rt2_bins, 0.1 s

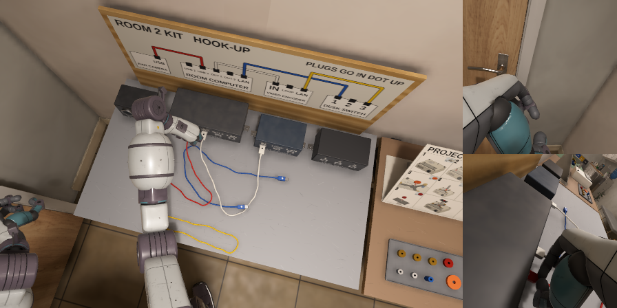R 667 -393 37, 2 9 -100, -69 -72 -8, 0, tips 23 48 134, 27 66 137, 9 56 79. L 605 106 274, 61 -39 -69, -53 -85 0, 14, tips 24 -34 134, 26 -82 136, 9 -55 93. Base. Camera 245 -382 1160, 25 -12 -96, -42 -91 0

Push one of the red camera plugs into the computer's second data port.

0 128 128 128 128 128 128 255 128 128 128 128 128 128 128 128 128 128 128 128 128 128 128 226 128 128 128 128 128 128 128 128 128 128 128 128
